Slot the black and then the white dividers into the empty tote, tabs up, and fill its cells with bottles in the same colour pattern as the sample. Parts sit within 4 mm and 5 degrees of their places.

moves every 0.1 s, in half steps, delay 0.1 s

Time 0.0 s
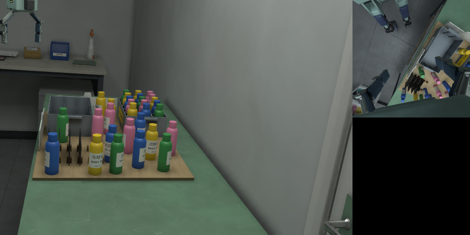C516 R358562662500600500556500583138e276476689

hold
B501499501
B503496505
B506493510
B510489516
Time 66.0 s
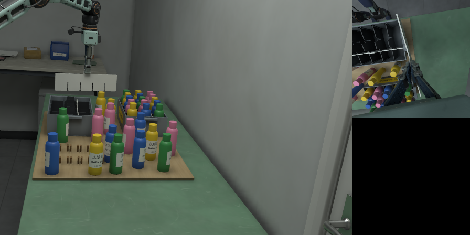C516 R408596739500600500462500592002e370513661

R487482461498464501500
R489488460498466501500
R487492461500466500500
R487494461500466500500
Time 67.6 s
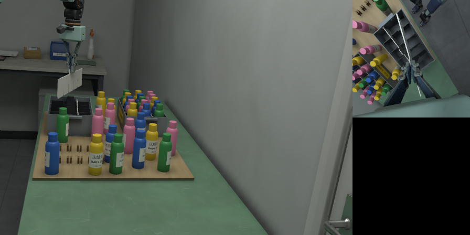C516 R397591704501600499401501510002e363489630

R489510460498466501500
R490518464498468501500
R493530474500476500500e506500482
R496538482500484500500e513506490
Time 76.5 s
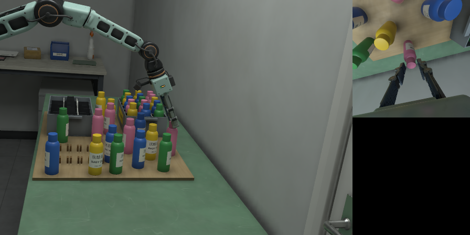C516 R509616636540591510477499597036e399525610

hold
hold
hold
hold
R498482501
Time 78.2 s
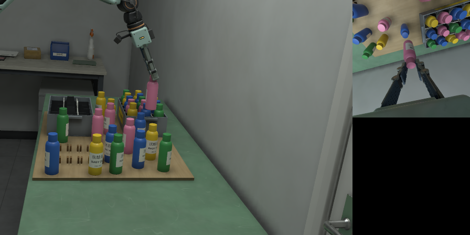C516 R484577658541591510477500597028e378497616

R418496570
R418498570
R418498570
R420500568
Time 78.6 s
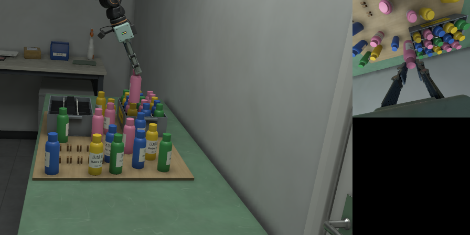C516 R467576673541591510477500597028e367489621

R420500568
R421500566
R419500567
R418502570
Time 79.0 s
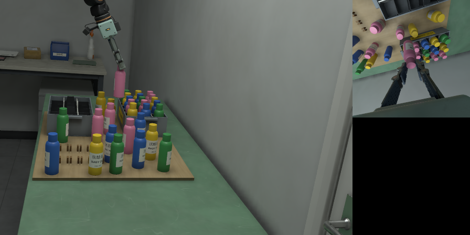C516 R449577688541591510477500597028e358486626

R420502568
R420504568
R420504568
R419506567
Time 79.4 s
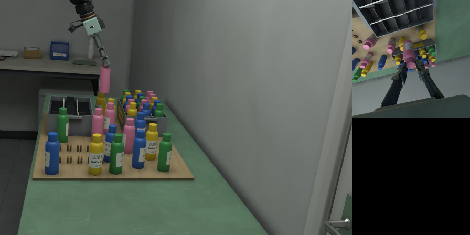C516 R431577704541591510477500597028e351484632

R420508568
R420510568
R428514561
R441520549
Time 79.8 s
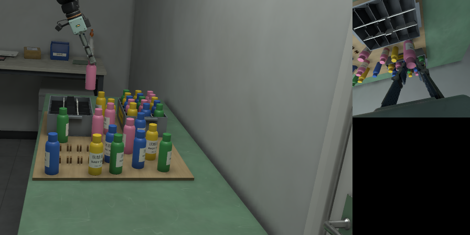C516 R414579719541591509477500597028e347485638

R460524534
R480524517
R494520506
R500512500
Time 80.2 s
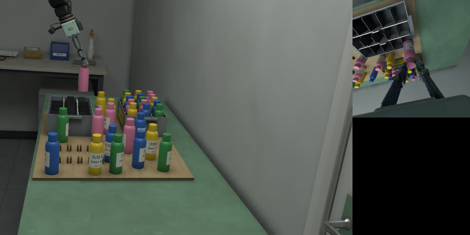C516 R406585725541591509477500597028e346487644

R502506499
hold
hold
hold
R502512499497500499500
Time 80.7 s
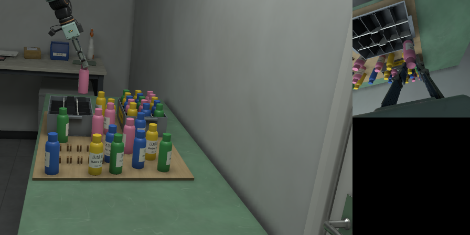C516 R407586725541591510477500597028e346487644

R503528498
R504552500
R502570499e520518521
R498580501
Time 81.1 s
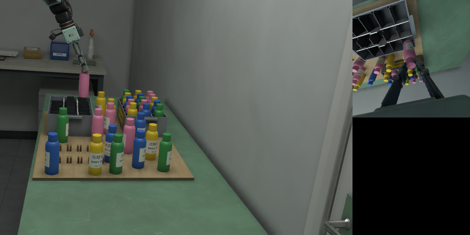C516 R408592725541591508477501597028e348489647

R498578501
R497566499
R500550500
R500532500
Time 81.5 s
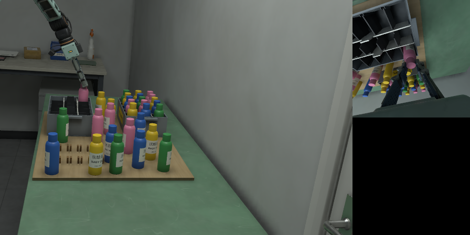C516 R407610725541591508477501597028e352494653

R499520498
R499510498
hold
R500504500
